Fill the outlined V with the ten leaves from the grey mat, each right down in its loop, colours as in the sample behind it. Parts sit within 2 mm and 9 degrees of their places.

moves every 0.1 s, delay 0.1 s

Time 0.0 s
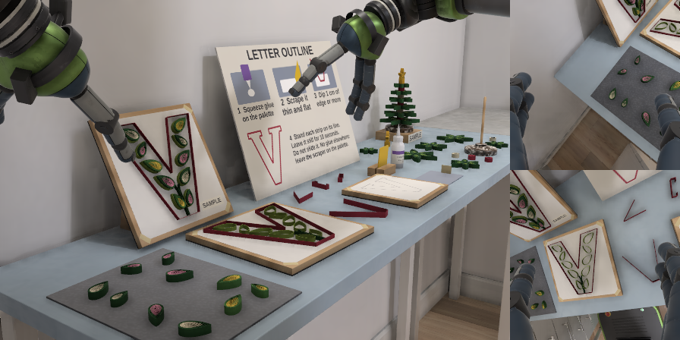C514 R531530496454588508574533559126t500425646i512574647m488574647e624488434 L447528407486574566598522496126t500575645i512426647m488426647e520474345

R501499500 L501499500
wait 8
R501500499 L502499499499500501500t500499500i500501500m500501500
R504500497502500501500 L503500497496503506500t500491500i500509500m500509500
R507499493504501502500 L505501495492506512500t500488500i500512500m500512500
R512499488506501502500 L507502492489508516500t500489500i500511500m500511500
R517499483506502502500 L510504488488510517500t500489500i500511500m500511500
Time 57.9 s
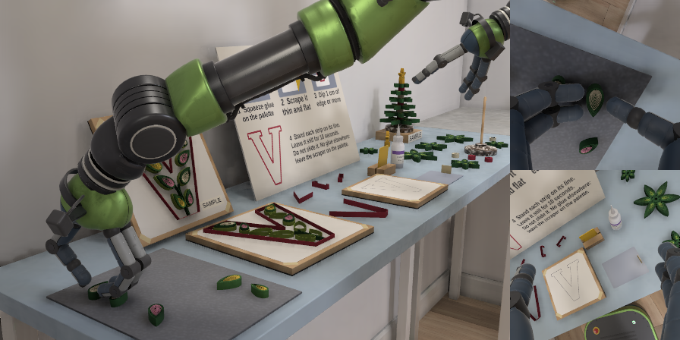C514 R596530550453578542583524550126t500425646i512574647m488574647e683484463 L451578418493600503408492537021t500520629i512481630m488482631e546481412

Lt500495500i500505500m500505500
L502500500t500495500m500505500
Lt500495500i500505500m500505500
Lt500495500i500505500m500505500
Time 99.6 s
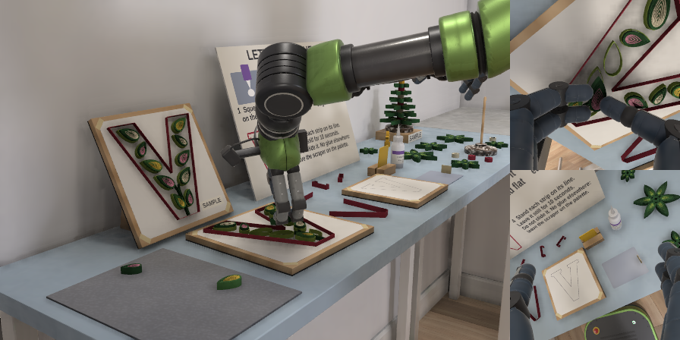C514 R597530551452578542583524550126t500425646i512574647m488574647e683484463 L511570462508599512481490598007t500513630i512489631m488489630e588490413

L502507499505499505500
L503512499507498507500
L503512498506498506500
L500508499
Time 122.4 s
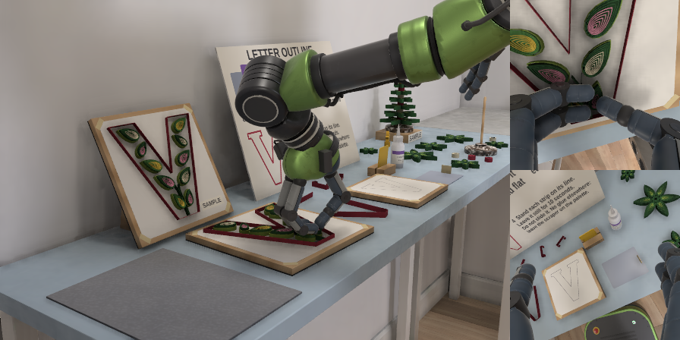C514 R597530551452578541583524550126t500425646i512574647m488574647e683484463 L522576462506600504587492549003t500510630i512491631m488489631e577489418

L501502499505500503500i500500499
L501501498505500503500t500499500i500500499m500501500
Lt500501500i500499501m500499501
L501499499t500502500i500497501m500497501
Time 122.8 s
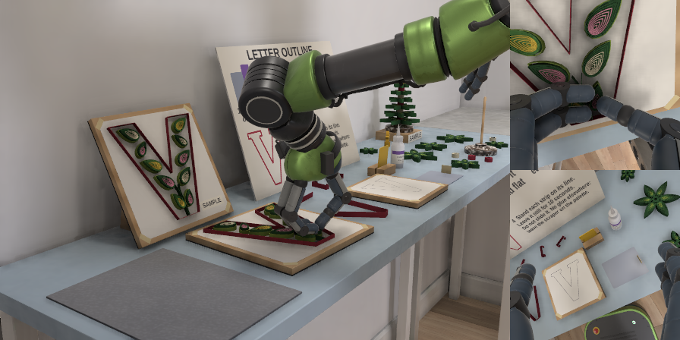C514 R597530551452578542583524550126t500425646i512574647m488574647e683484463 L522576462503600509587493548003t500511631i512491630m488490630e579490417

L501496500501500501500t500500499i500499501m500498501
L502488499504500506500t500502500i500498500m500497501
L503478498507499512500t500504500i500496500m500495501
L506470497509499517500t500513500i500488500m500488501
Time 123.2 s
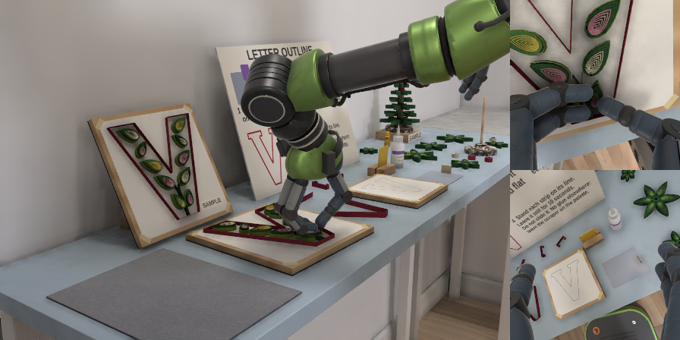C514 R596530551453578541583524550126t500425646i512574647m488574647e683484463 L522574462500599511587495548006t500512630i512489631m488488630e584490415

L506464496510499519500t500518499i500481500m500483500
L507462496510499519500t500516499
L506462496510499519500
L506465497510499519500m500496500
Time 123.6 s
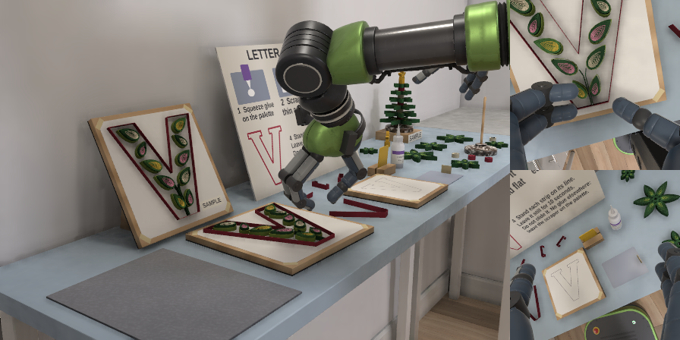C514 R597530550452578542583524550126t500425646i512574647m488574647e683484463 L524562461478595523587508549040t500530630i512472631m488472631e601489408

L505468497510499519500t500501500
L504475497508499515500
L503483498505499510500
L501491499
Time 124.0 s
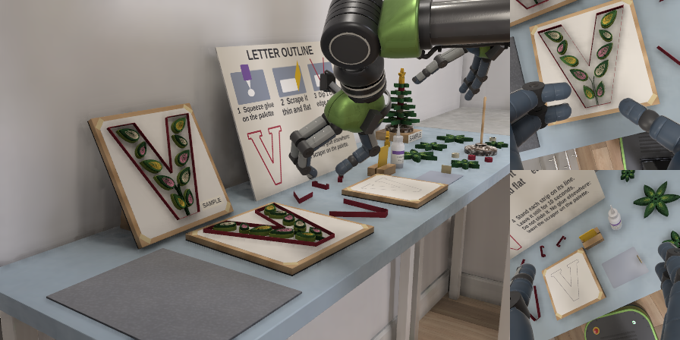C514 R597530551452578542583524550126t500425646i512574647m488574647e683484463 L525551461460586532583520552045t500532629i512469631m488470631e613486404

L500496500501500502500
hold
hold
hold
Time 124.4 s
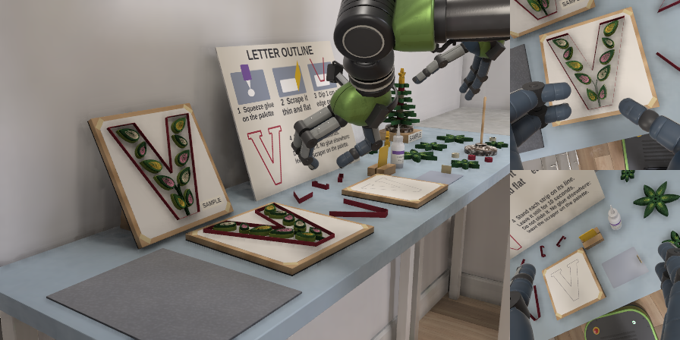C514 R597530551452578542583524550126t500425646i512574647m488574647e683484463 L525550461457584533582521552045t500532629i512469631m488470631e614485404

L501500499
hold
hold
hold
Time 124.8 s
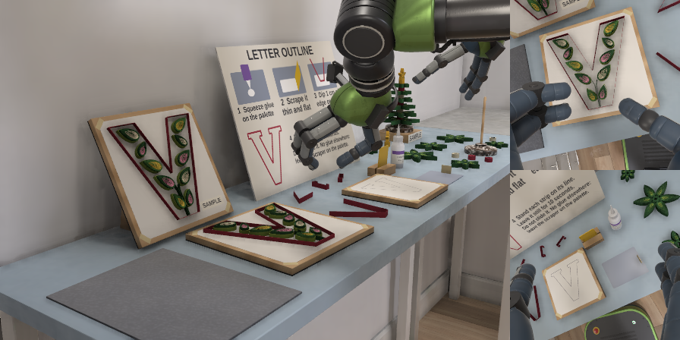C514 R597530551452578542583524550126t500425646i512574647m488574647e683484463 L525550460457584533582521552045t500532629i512469631m488470631e614485404

hold
hold
hold
hold
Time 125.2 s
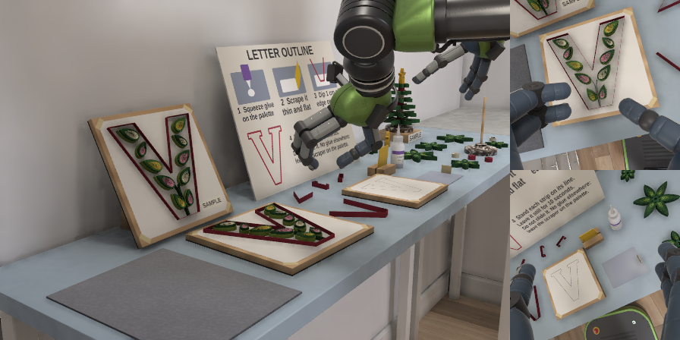C514 R597530551452578542583524550126t500425646i512574647m488574647e683484463 L525550460457584533582521552045t500532629i512469631m488470631e614485404

hold
hold
hold
hold
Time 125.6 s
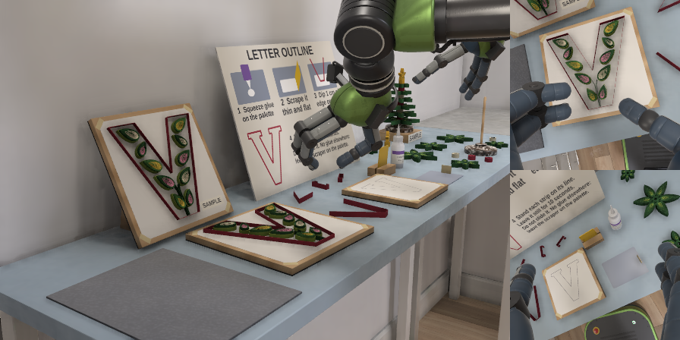C514 R597530551452578542583524550126t500425646i512574647m488574647e683484463 L525550460457584533582521552045t500532629i512469631m488470631e614485404

done
